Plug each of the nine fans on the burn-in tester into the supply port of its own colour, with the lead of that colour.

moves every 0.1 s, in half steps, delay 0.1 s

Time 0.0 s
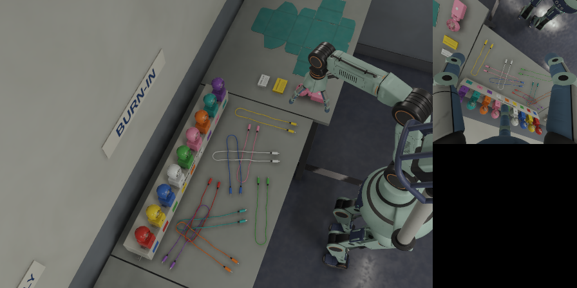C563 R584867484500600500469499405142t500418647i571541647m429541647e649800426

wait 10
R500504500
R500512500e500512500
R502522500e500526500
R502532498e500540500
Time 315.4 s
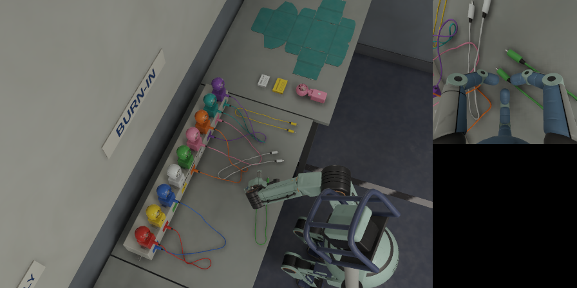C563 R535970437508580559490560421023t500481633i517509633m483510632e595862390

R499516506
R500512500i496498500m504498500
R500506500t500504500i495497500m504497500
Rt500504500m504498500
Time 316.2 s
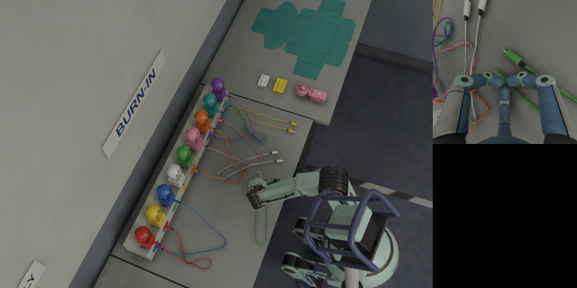C563 R534972437508580559490560421007t500487633i509505633m491505633e594863391

Rt500505497i496498496
R500498500i495498496m504498496
R500494500i494497496m505498496
R500490500t500502500i494496495m506497495
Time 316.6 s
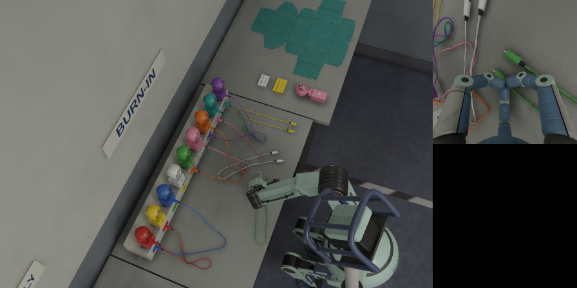C563 R535971437508580559490560421003t500492630i509504632m491504632e594863391

R500484500t500502500i493497495
R500478500t500503499i492497494m508497494
R500474500i491496494
R500472500t500503499m509496494
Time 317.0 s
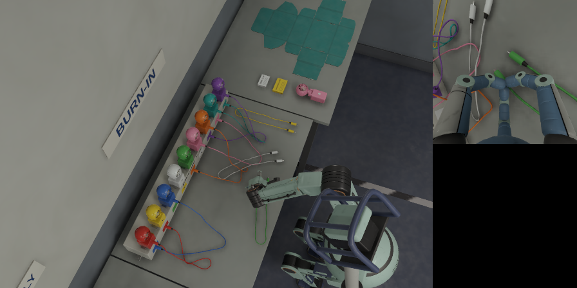C563 R535967437508580559490560421002t500493630i509504632m491504632e597862390

R500476500t500503499
R500484500
R500492500i490496493m510496493
hold
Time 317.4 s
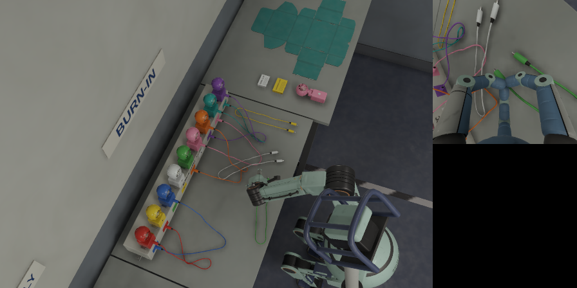C563 R534963437508580559490560421002t500493630i509504633m491504632e599861390

hold
hold
R503472494504492504500
R503444488505482509500
R498434480505474509500
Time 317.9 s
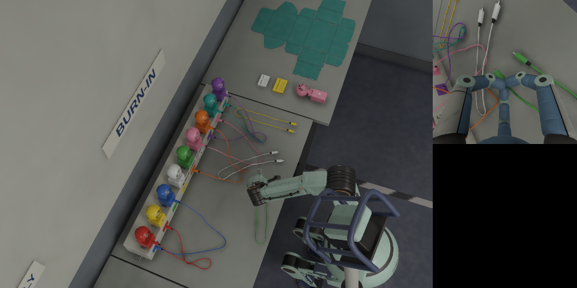C563 R534959437503579561492561421002t500493630i509504633m491504632e606859389

R487440473505468507500
R475448467508466505500
R469456467508466503500
R461466464508464501500
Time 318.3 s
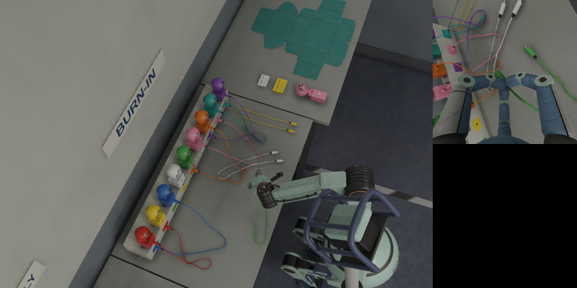C563 R531946430485576563507565424002t500493630i509504633m491504632e617857388

R457472464508464499500
R455480463508466497500
R452484463510466497500
R446488462511466495500
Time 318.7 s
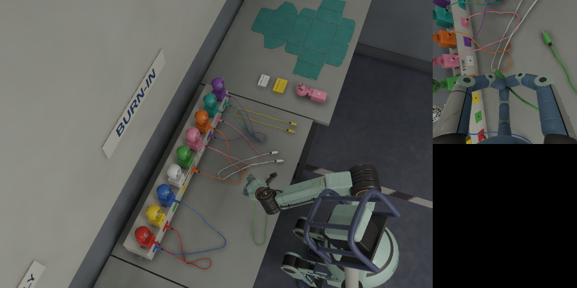C563 R519940421468572562529570435002t500493630i509504633m491504632e618857388

R444492462511466493500
R442496462513466493500
R438500461513468493500
R432504461515468493500
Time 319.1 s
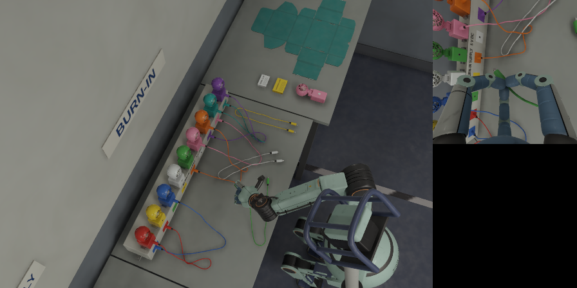C563 R508939414458569559546572449002t500493630i509504633m491504632e611858388

R429508463515468491500t500504498i489495492
R423514464515470491500t500505497i488495491m511495491
R417520465517470492500t500506497i487494490m513494490
R413528467517472490500
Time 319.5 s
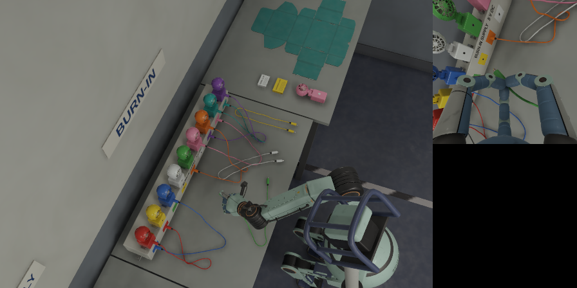C563 R492941406449565556560573469001t500494630i509504633m491504633e598861386

R409536471517472490500
R408542479517476492500i486493489
R409548487517480492500
R414554495515484493500
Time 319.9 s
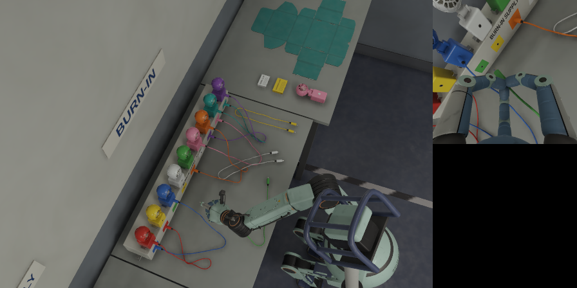C563 R469951400444562554571570493001t500494630i509504633m491504633e579870382

R419558502513488495500
R431556509506496499500
R448546515502502500500
R473526511
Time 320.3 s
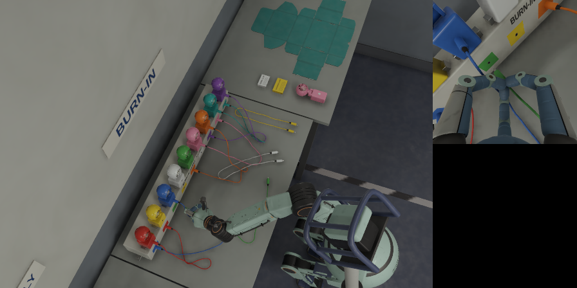C563 R454962401443561556573568500001t500494630i509504633m491504633e565881380

hold
R500500500
hold
hold
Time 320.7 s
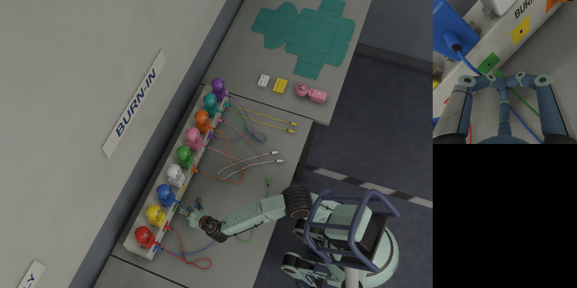C563 R453963401443560556573569500001t500494630i509504633m491504633e564882380

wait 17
R494500501498498500500
R487498505494498497500
R485498507494498497500
R485498507494498497500
